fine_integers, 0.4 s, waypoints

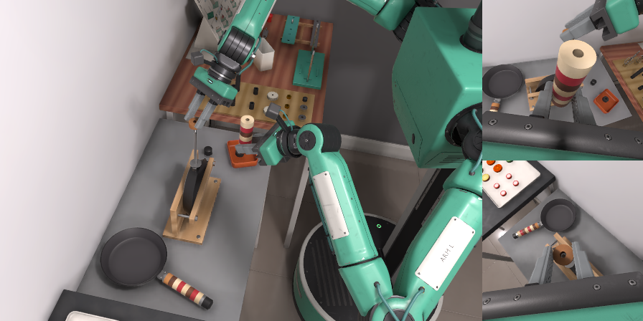R 690 14 374, 48 43 -76, 67 -75 0, 29. L 568 106 385, 66 -49 -57, -60 -80 1, 27. Base. Camera 660 837 1145, -8 -66 -74, -100 5 6
69022,1390,37384,-25597,-9757,-9358,2851,56847,10578,38483,24206,-7993,12609,2720,0,0,0

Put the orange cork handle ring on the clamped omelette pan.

68987,1516,29629,-25601,-9752,-9359,0,56855,10597,38482,24211,-7998,12609,1757,6,7,5
